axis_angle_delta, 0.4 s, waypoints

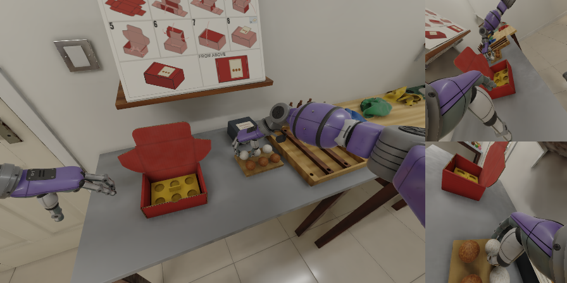R 582 -268 43, 0 -1 -100, 51 86 -1, 32, tips 15 21 124, 24 69 126, 6 69 125, -10 40 61. L 438 230 145, 2 -7 -100, -34 94 -8, 96, tips 15 12 123, 24 -106 124, 6 -106 125, -10 -40 67. Base. Head -15 42. Camera 164 -22 529, 72 -19 -67, -26 -97 0

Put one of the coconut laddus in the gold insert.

right position: -4.1 3.3 5.9; rotation: 0.08 0.34 0.94 3.3; gripper: 1.8; thumb: 0.1 1.1 -0.2; index: -0.1 -0.6 -0.1; middle: 0.0 -0.7 -0.2; ring: 0.0 0.1 -0.3
left position: 0.0 0.0 0.0; thumb: 0.0 0.0 -0.1; index: 0.0 0.0 0.0; middle: 0.0 0.0 0.0; ring: 0.0 0.0 0.0
base: 0.0 0.0 0.0
